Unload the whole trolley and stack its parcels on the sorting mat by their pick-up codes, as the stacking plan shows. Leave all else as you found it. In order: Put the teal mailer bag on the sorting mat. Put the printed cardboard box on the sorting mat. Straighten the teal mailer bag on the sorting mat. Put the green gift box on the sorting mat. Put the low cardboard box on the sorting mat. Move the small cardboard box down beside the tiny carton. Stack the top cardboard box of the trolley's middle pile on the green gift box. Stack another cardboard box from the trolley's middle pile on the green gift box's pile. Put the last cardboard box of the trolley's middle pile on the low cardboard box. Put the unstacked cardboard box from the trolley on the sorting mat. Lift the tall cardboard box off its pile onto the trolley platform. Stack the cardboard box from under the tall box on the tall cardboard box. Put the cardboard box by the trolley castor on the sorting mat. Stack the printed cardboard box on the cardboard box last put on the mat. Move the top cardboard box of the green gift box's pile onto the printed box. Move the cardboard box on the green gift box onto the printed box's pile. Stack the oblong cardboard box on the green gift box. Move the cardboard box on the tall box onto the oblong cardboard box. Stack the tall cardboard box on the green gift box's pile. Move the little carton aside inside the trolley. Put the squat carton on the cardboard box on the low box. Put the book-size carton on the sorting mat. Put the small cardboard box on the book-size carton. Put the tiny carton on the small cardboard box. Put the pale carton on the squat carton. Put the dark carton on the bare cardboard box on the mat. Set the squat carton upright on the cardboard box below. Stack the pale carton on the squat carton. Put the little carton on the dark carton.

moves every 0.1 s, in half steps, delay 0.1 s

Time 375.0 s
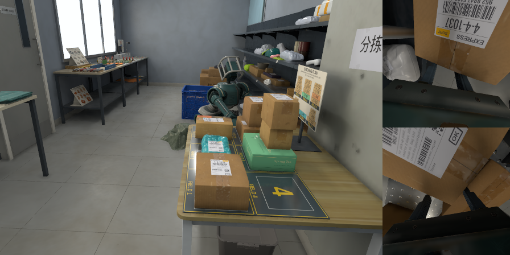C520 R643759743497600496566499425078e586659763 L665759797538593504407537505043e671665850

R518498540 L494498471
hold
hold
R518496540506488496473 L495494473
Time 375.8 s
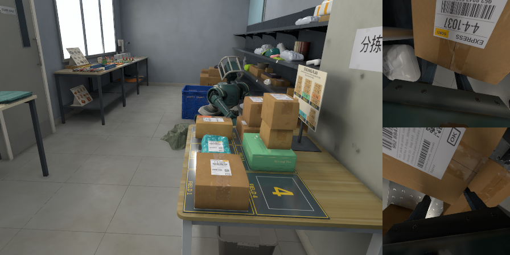C520 R643757743496600495564499423080e586658762 L665759797537593505407537505043e671664850

R515486538 L494474471
hold
L495478469
L495480469
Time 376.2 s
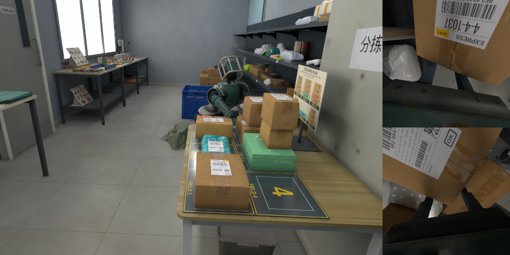C520 R643755743496600495564498423068e585656762 L665758798538592505408538507045e671664850

hold
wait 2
R517486544e501484494 L494468471
R513470546506490496500 L494452471493496501500
R506448547506494496500 L494432471491500500500
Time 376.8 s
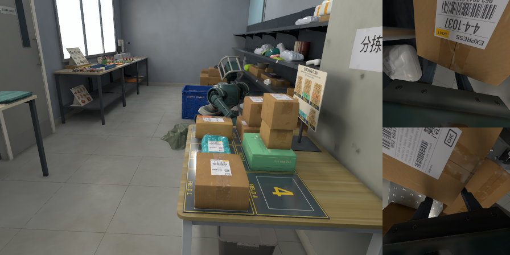C520 R643754743496600495564499424068e586655761 L665757798538592505408538507045e672663850

R500434551508496497500 L491416473491502500500
R498418555507498495500 L492398476493502501500
R497410556507498495500e464438474 L491390478493504501500
R495406556507500495500 L491388478492506503500
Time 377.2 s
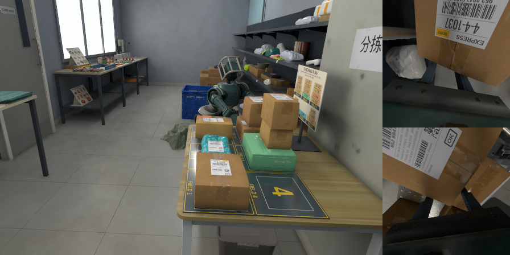C520 R640741745495600495561499421068e579646756 L665744799539592503408538511045e680655851

R494404555506500496500 L489388477492504503500
R494402555505500494500 L488388479492504503500
R494402555505500494500 L489388477492506503500
R494404555505500494500 L486390478492504503500e514436502
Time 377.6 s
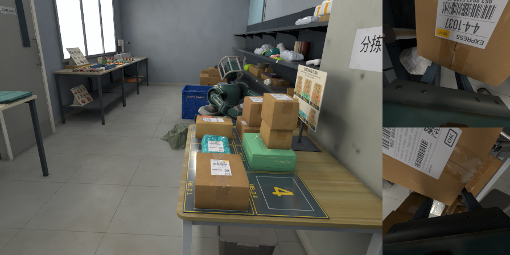C520 R635719749495600496554500416068e568632751 L664721801538592499410538520045e689640854

R495400553503500493500 L486388478492504503500e509432500
R495398553503500493500e468452498 L486388478492504503500
R495400553503500493500e473452500 L486388478492504503500
R495400553505500494500e472452502 L485388480492504503500
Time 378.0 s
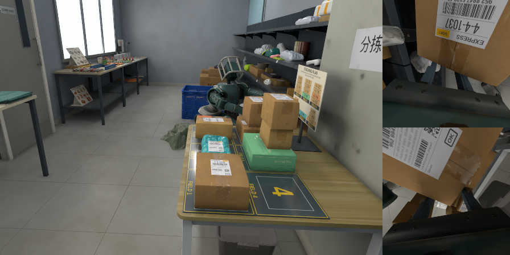C520 R631699753494600496546500411068e560622750 L664701803538592496412538527045e693626857

R495400553503500493500 L485388480492504503500
R495400551503500493500 L485390480492504503500
R498398550503498495500 L483390481492502503500
R498398550503498495500 L480392482494502504500
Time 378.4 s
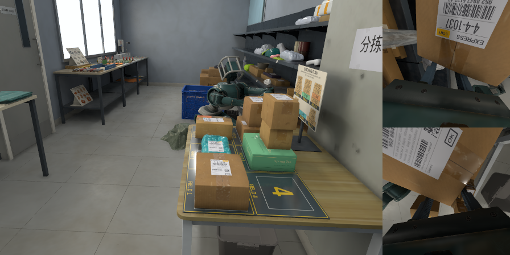C520 R627682757494600497539500408068e555616751 L663683804538592493414538534044e695618860

R498398550503498493500e484456510 L483390481494504504500
R498398550502498492500 L481390480492504503500
R498400550502498492500 L479392483492502503500
R497398552502498492500 L477394482492502503500e479444501
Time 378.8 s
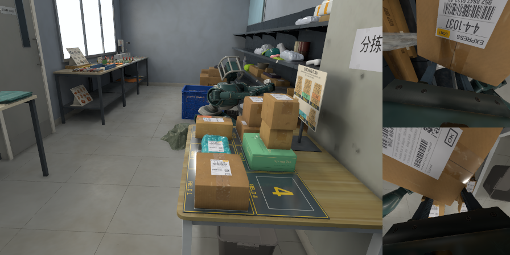C520 R622660761493600498530500405068e550607753 L663660805537593490417537542044e695606864

R498398550502498492500 L478394481492504503500e472426508
R499398548502498492500 L478394481492504503500e469428509
R501398549502498492500 L477392484494502504500e464430509
R500398551502498492500 L477394484494502504500e462430510
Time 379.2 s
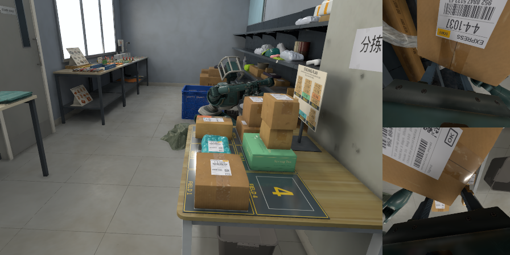C520 R618642765493600499523500403068e548601755 L662643805535593487421537548044e693596868

R502400547502496492500e503444526 L475398483492502503500e458430513
R502406546500496491500e500434533 L475406483492502503500e456436512
R505416545499494493500e498436537 L475416483492500503500e461452503
R510434538499492493500e504452529 L475436483494498504500e467468495
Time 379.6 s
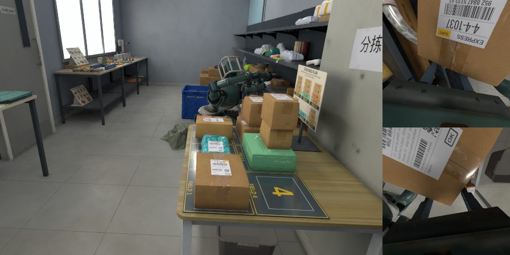C520 R615623770494600499515500401068e547591760 L661623806534593484424537554044e688583874

R514454536502490492500e507472519 L475452483495496502500e467472495
R517472530 L476472482e472478493
L476484482
hold
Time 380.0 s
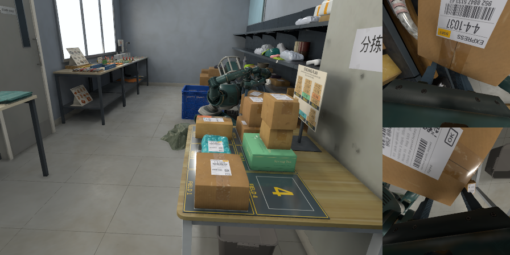C520 R613615772493600499512500401068e546585764 L661614807534593484426537556044e685578876

hold
R518488527
R518482527 L476486482
R518472527e509474504 L476474482e484476488
R520458527e507460503 L477460482e484460488
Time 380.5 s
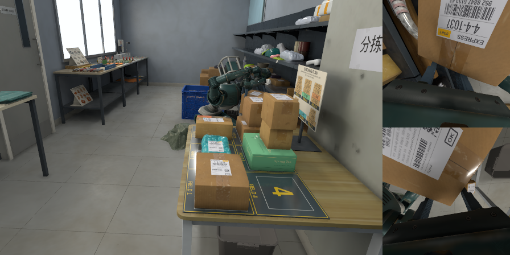C520 R613614772493600499512500401068e546585764 L661614807534593484426537556044e685578876

R520448527e509452504 L477450482e484452488
R520440527e511450505 L476444482e482450487
R518436527e511448505 L476440482e480448486
R518442527e509450504 L476444482e482450487
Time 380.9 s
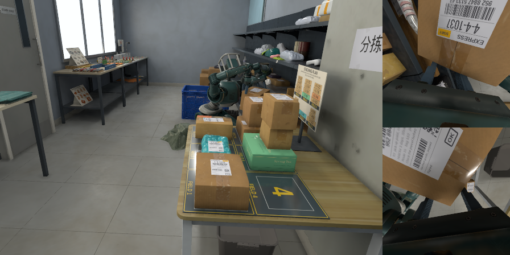C520 R613605772493600499512500401068e547577764 L661605807534593484426537556044e685570876

R520448527e507450503 L476450482e483452485
R520446527e509450504 L477448482e483452485
R518448527e509452504 L476452482e484452488
R518450527e507452503 L476452482e482452487
